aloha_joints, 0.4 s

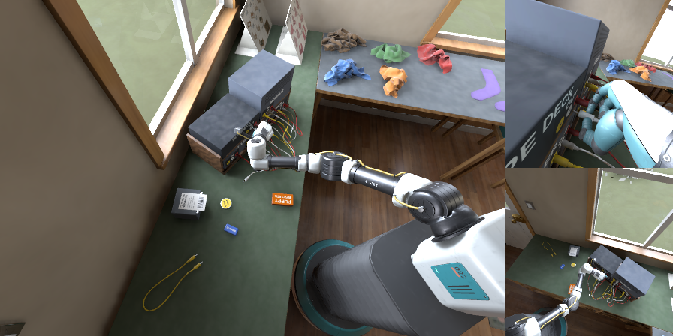R joints 15 54 51 -8 -90 130, 238 -816 140, -6 -53 -85, -82 -47 34, 1, tips 19 34 106, 20 56 108, 7 45 62, -10 43 56, -22 42 51. Torso joints 345. Base. Camera 577 -194 1054, -22 -43 -88, -91 40 3
[0.255, 0.937, 0.897, -0.140, -1.579, 2.273, 0.01, 0.019, 0.034, 0.106, 0.020, 0.056, 0.108, 0.007, 0.045, 0.062, -0.010, 0.043, 0.056, -0.022, 0.042, 0.051, 0.345, 0.000, 0.000, 0.000]

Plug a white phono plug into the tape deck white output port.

[0.213, 0.949, 0.949, -0.107, -1.607, 2.288, 0.00, 0.019, 0.038, 0.104, 0.019, 0.051, 0.105, 0.007, 0.044, 0.063, -0.010, 0.043, 0.056, -0.021, 0.042, 0.051, 0.345, 0.000, 0.000, 0.000]
